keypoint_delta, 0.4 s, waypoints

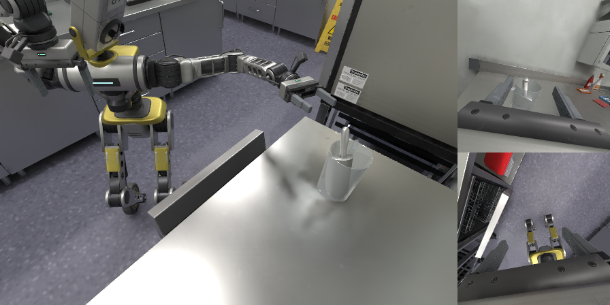R -407 377 574, 0 100 0, -100 0 -4, 110. L 265 436 608, 46 -5 -89, -89 -7 -46, 80. Camera 1558, 1 72 69, 100 -1 0

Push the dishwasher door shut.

R495554486529483489531515518 L500500501501500500501500500
